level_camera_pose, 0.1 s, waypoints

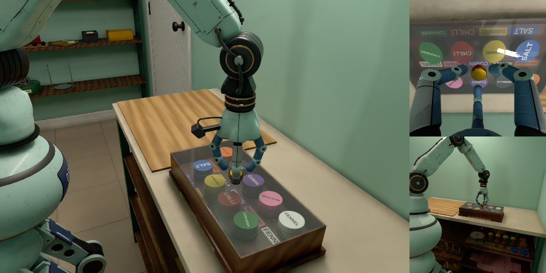R 71 383 556, 1 100 0, 12 0 99, 46, tips 0 -30 144, 27 16 144, -28 16 144. Base. Camera 494, 0 47 88, 100 0 0
R518596389501600500512500599046t500500500i500500500m500500500 B500500500

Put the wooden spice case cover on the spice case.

R518591389501600500512500599000t500529484i462477472m539478472
